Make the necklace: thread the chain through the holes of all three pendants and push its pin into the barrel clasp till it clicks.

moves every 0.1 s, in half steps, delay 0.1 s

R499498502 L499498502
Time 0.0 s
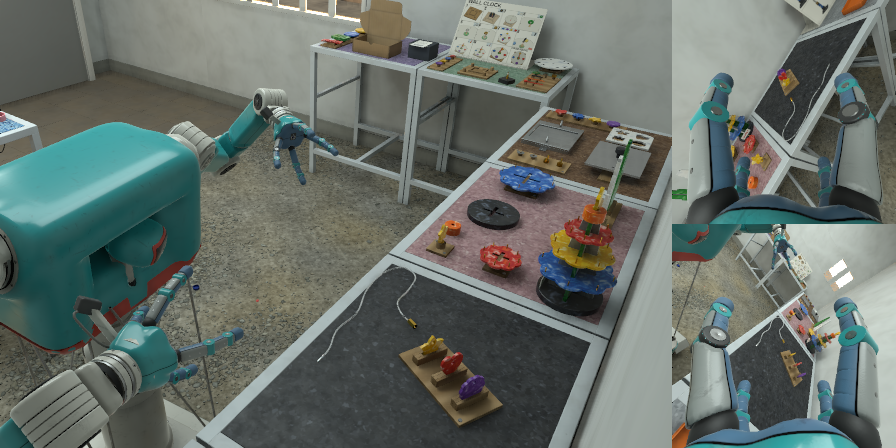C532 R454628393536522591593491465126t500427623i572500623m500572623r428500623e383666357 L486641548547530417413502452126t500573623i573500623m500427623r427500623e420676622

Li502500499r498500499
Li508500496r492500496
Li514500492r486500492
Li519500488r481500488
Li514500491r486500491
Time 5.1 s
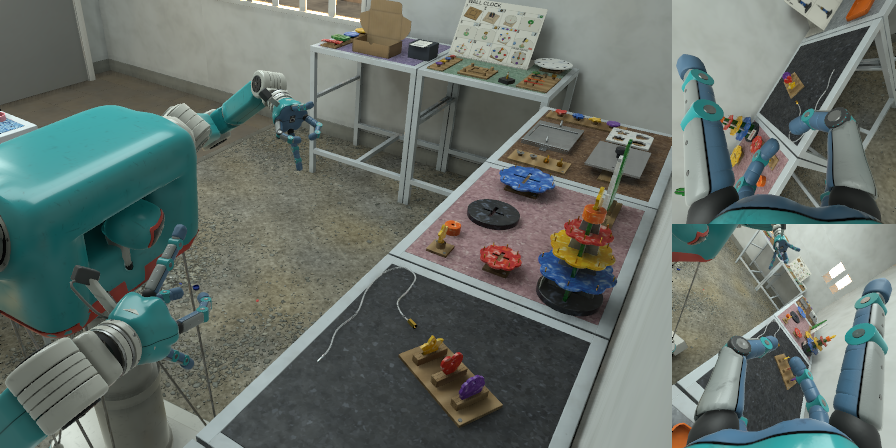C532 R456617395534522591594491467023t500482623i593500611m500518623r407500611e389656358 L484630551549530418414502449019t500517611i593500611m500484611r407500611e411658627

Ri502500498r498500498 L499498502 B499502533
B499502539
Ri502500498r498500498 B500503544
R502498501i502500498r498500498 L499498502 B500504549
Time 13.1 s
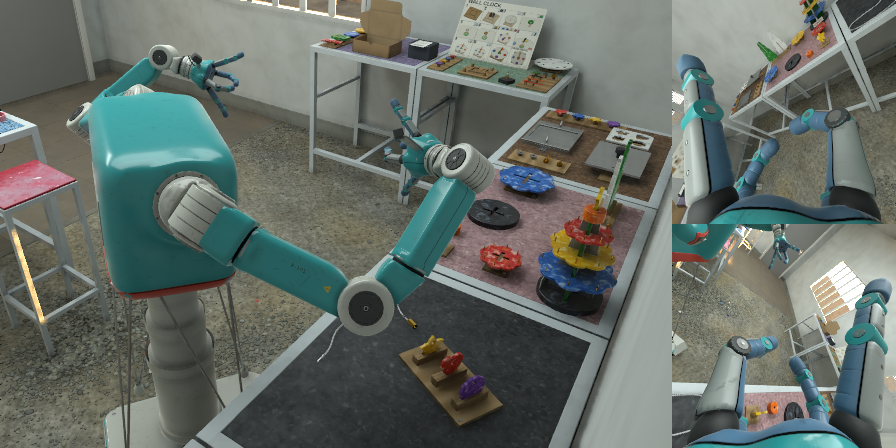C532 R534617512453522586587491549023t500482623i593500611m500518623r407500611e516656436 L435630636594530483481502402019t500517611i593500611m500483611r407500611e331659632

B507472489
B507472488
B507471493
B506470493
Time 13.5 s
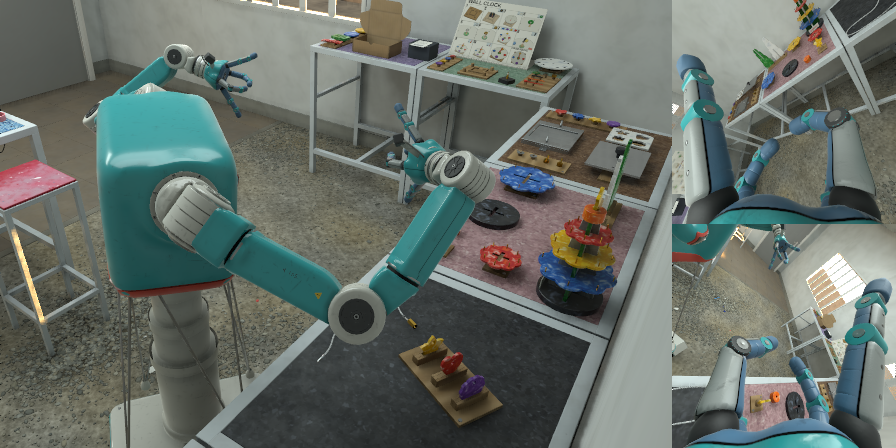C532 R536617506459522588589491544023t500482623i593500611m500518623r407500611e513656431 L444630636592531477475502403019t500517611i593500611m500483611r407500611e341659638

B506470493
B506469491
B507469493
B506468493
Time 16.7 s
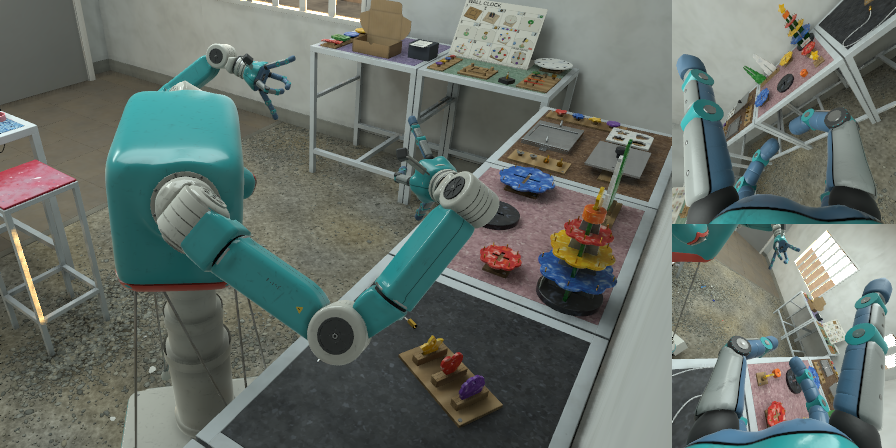C532 R539617491472522593595491530023t500482623i593500611m500518623r407500611e506656421 L468630633588530464461502408019t500517611i593500611m500483611r407500611e365659650

hold
hold
B500500499
B500500493
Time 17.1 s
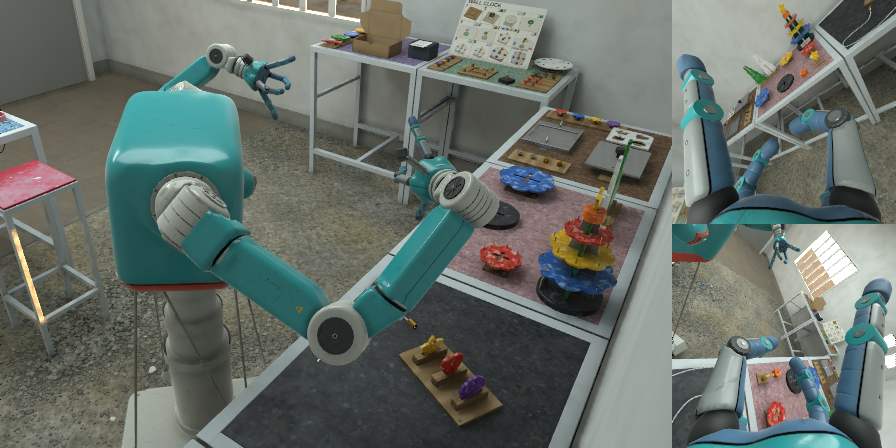C532 R539617491472522593595491530023t500482623i593500611m500518623r407500611e506656421 L468630633588530464461502408019t500517611i593500611m500483611r407500611e365659650

B500500482
B500500468
B500499457
R499498497 L503498499 B500498448
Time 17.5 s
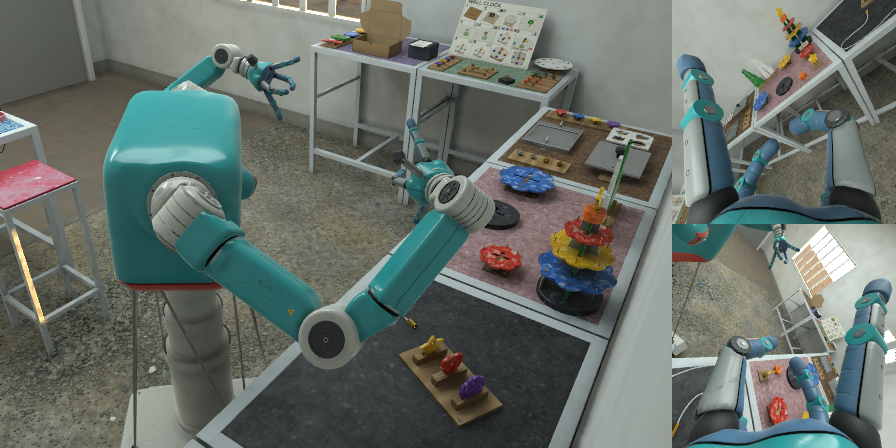C532 R536617482480522595597491523023t500482623i593500611m500518623r407500611e498656415 L476630629585530457454502411019t500517611i593500611m500483611r407500611e375659654

B500497440
R498498499 B500496433
L501498498 B500494429
B499493425
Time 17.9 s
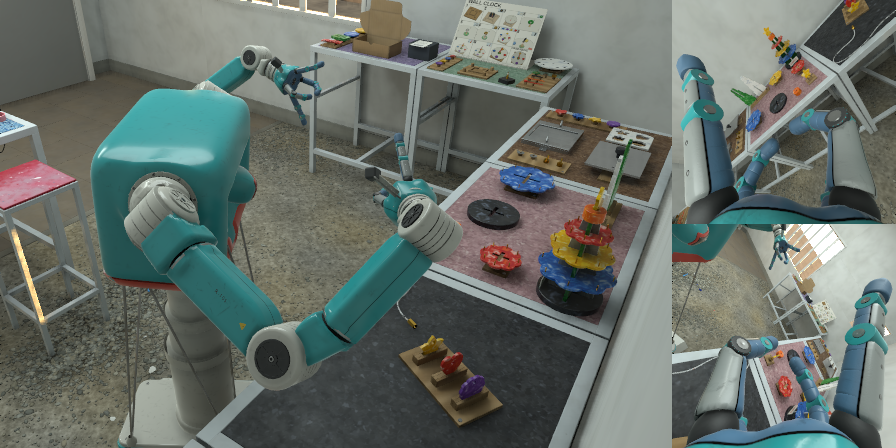C532 R526617461498522597600491504023t500482623i593500611m500518623r407500611e476656403 L497630617575530441438502422019t500517611i593500611m500483611r407500611e402658662

R498498499 B498491423
B498489422
B499487424
B499485427
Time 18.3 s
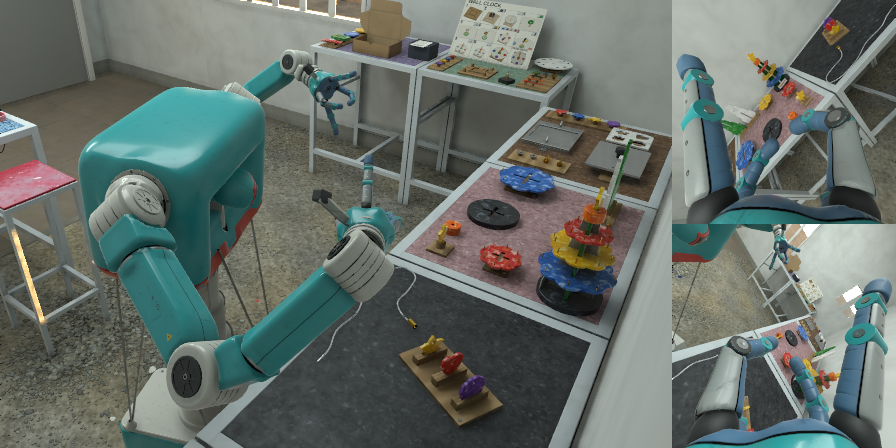C532 R512617442518522596598491483023t500482623i593500611m500518623r407500611e447656394 L514630600562530427423502436019t500517611i593500611m500483611r407500611e435658664

L500498500 B498483436
B497481444
B496479451
B496477457
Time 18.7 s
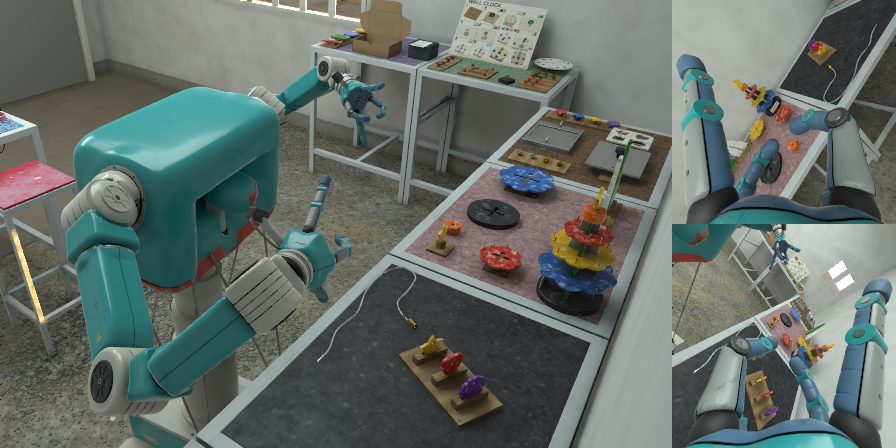C532 R495617426536522590593491465023t500482623i593500611m500518623r407500611e424656392 L529630581546530417412502452019t500517611i593500611m500483611r407500611e461658659

R502498501 L499498502 B496476465
B497475475
B497474485
L497498501 B502473495
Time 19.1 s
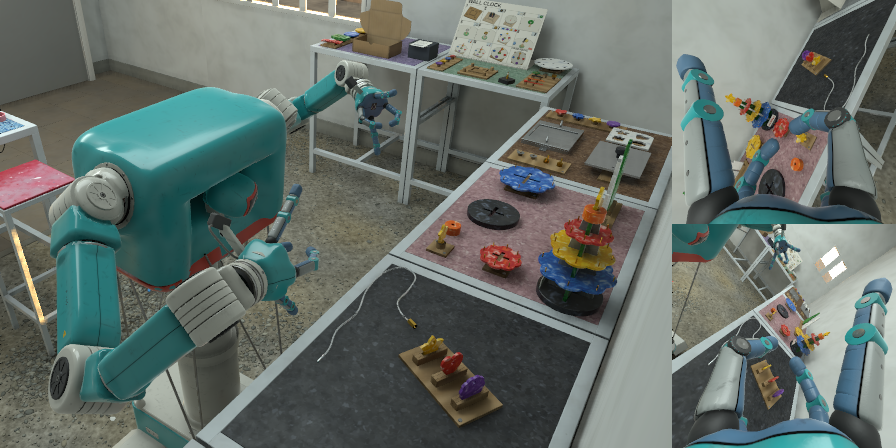C532 R487617420544522587590491457023t500482623i593500611m500518623r407500611e415656393 L534630572539530413408502460019t500517611i593500611m500483611r407500611e471658657

R499496502 B515473498
B531474512
R512502496 L509500496 B539475521
B537476522
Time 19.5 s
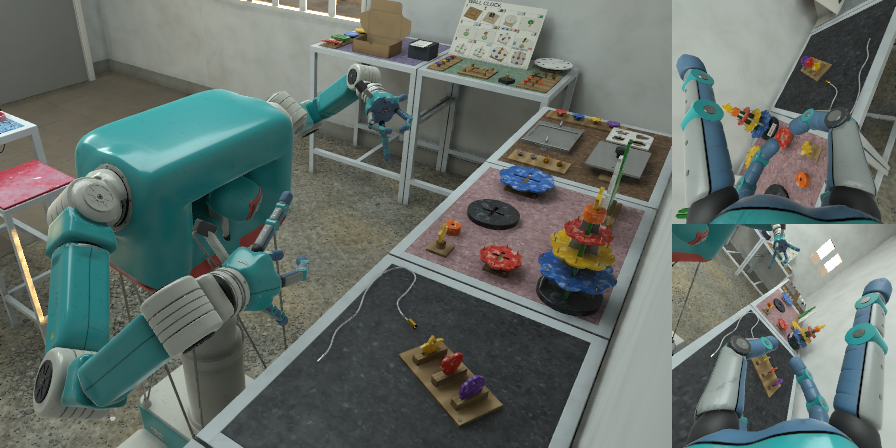C532 R490617412548522585588491453023t500482623i593500611m500518623r407500611e419656386 L543630562535530411407502464019t500517611i593500611m500483611r407500611e486659647

R495496504 B527476523
hold
hold
hold
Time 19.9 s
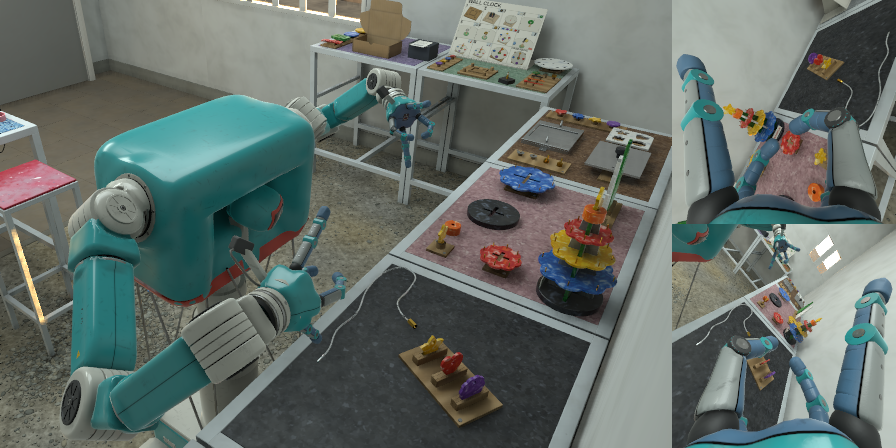C532 R502617410544522587590491457023t500482623i593500611m500518623r407500611e430656382 L548630561539530413408502460019t500517611i593500611m500483611r407500611e486659645

hold
hold
R497496501
hold
